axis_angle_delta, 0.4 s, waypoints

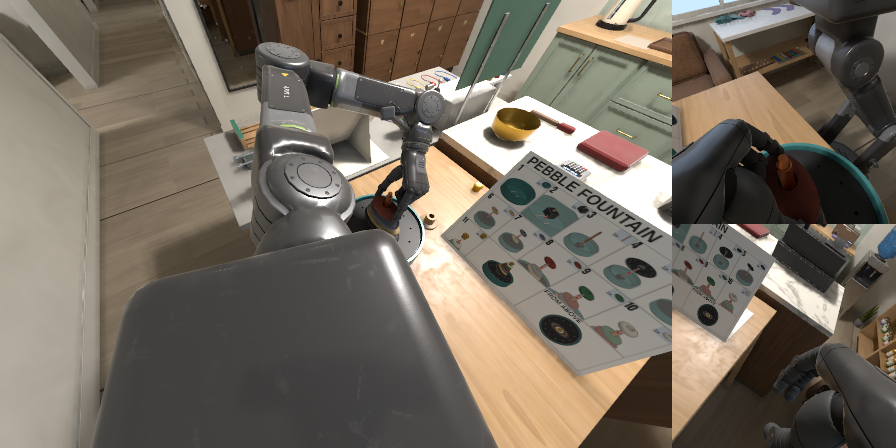R 349 -299 303, -4 13 -99, 94 33 0, 30, tips 15 24 124, 24 69 125, 6 70 125, -10 40 66, -22 40 60. L 222 369 168, -47 -5 -88, -7 100 -2, 52, tips 15 -3 125, 16 -94 127, 6 -45 62, -10 -43 56, -22 -42 51. Base. Head 75 56. Camera 8 69 605, 15 53 -83, 96 -26 0

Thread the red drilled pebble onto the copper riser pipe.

right position: 0.0 0.0 0.0; thumb: 0.0 -0.1 0.0; index: 0.0 0.0 0.0; ring: 0.0 0.0 0.0; little: 0.0 0.0 0.0
left position: 0.0 0.0 -0.9; rotation: 0.30 -0.92 0.24 0.2; gripper: 3.6; thumb: 0.2 -2.0 -0.1; index: 0.1 1.7 0.2; middle: 0.0 0.0 0.0; ring: 0.0 0.0 0.0; little: 0.1 0.0 0.0
base: 0.0 0.0 0.0
